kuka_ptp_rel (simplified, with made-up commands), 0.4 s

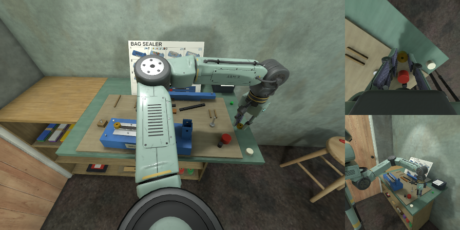R joints -12 108 90 103 -107 -86 -32, 604 -322 61, 0 0 -100, -84 -54 0, 25. Torso joints 610. Base. Camera 236 -3 520, 69 -2 -73, -4 -100 0

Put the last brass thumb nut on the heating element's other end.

PTP_REL {A1 -11.02, A2 0.40, A3 -8.06, A4 7.59, A5 -2.41, A6 -4.81, A7 -28.72}
GRIP(20.2)
